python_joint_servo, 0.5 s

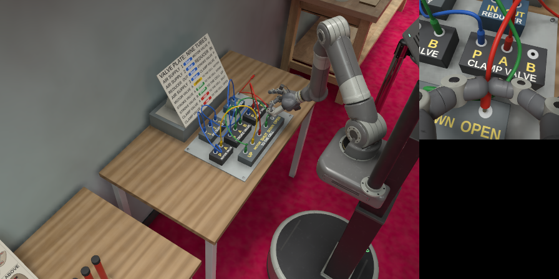R joints 24 41 -15 133 104 62 -92, 551 -176 952, 73 19 -65, 25 -97 0, 0, tips 0 -13 159, 30 100 173, 0 8 162, -30 100 173. Torso joints 860. Base. Camera -70 1207 2344, 39 -55 -74, -81 -59 0
arm.servo_j([0.415, 0.720, -0.267, 2.316, 1.821, 1.091, -1.607])
arm.gripper.move(0.000)
arm.move_thumb(0.000, -0.013, 0.159)
arm.move_index(0.030, 0.100, 0.173)
arm.move_middle(0.000, 0.008, 0.162)
arm.move_ring(-0.030, 0.100, 0.173)
torso.move(0.860)
base.move(0.000, 0.000, 0.000)

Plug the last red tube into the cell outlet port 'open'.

arm.servo_j([0.400, 0.722, -0.264, 2.301, 1.835, 1.074, -1.588])
arm.move_thumb(0.000, -0.003, 0.153)
arm.move_index(0.030, 0.095, 0.177)
arm.move_middle(0.000, -0.009, 0.151)
arm.move_ring(-0.030, 0.094, 0.176)
